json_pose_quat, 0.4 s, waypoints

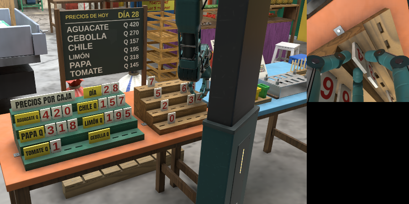R 217 -403 116, 5 10 -99, -11 99 9, 28, tips 0 -22 152, 19 11 152, -19 11 152. Base. Camera -473 965 709, 53 -75 -39, -81 -59 2
{"arm": {"position": [0.217, -0.403, 0.116], "rotation": [0.025, -0.054, 0.997, 0.048], "gripper": 0.028, "thumb": [0.000, -0.022, 0.152], "index": [0.019, 0.011, 0.152], "middle": [-0.019, 0.011, 0.152]}, "base": [0.000, 0.000, 0.000]}

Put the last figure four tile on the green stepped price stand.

{"arm": {"position": [0.217, -0.403, 0.113], "rotation": [0.024, -0.055, 0.997, 0.047], "index": [0.020, 0.011, 0.152], "middle": [-0.020, 0.011, 0.152]}}
